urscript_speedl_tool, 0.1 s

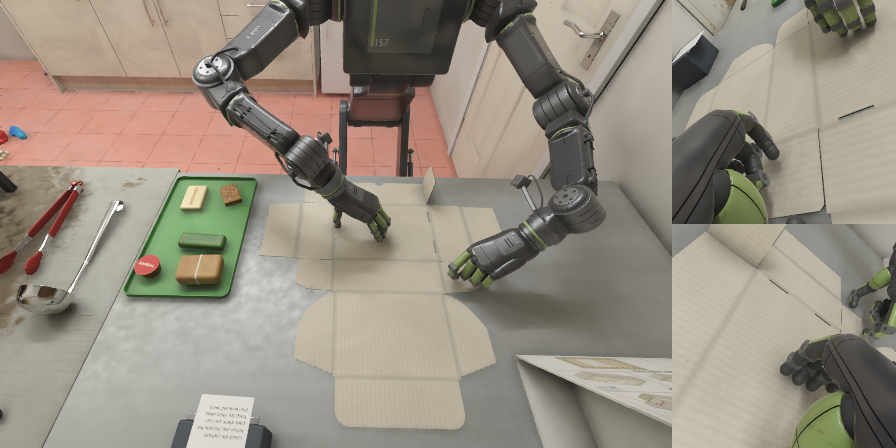R 56 573 463, 0 100 -2, 99 -1 -12, 78, tips 16 -1 124, 22 93 125, 5 91 124, -12 93 122, -27 94 107. L 278 581 342, -13 99 -3, 95 13 29, 35, tips 15 -13 111, 15 -82 112, 6 -44 75, -10 -40 66, -21 -39 60. Base. Camera 588, 0 77 63, 100 -1 0

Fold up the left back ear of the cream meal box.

speedl(in_tool([0.003, 0.001, -0.002, 0.00, 0.00, 0.00]), a=5) # right
rq_move(56) # right
set_thumb([0.000, 0.000, 0.000]) # right
set_index([0.000, 0.000, 0.000]) # right
set_middle([0.000, 0.000, 0.000]) # right
set_ring([0.000, 0.000, 0.000]) # right
set_little([0.000, 0.000, 0.000]) # right
speedl(in_tool([0.008, 0.000, 0.019, 0.00, 0.00, 0.00]), a=5) # left
rq_move(162) # left
set_thumb([0.000, 0.000, 0.000]) # left
set_index([0.000, 0.000, 0.000]) # left
set_middle([0.000, 0.000, 0.000]) # left
set_ring([0.000, 0.000, 0.000]) # left
set_little([0.000, 0.000, 0.000]) # left
set_base([0.000, 0.000, 0.00])
